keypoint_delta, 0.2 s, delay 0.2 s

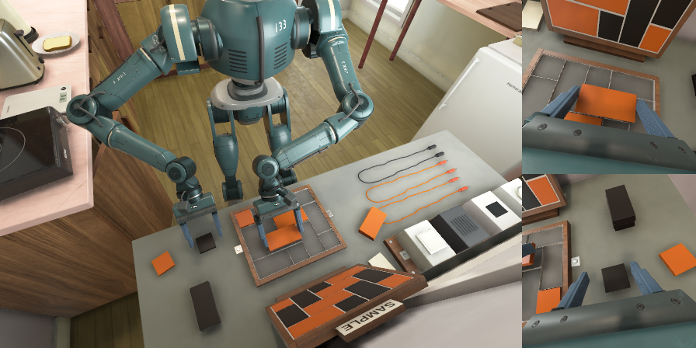R -152 693 261, 25 75 -61, -92 0 -38, 74. L 71 685 266, 26 75 -61, -92 0 -39, 101. Base. Camera 739, 1 82 57, 100 -1 0

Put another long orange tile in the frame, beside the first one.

R501500500499500500499500500 L500502500507501502493501496 B500500500
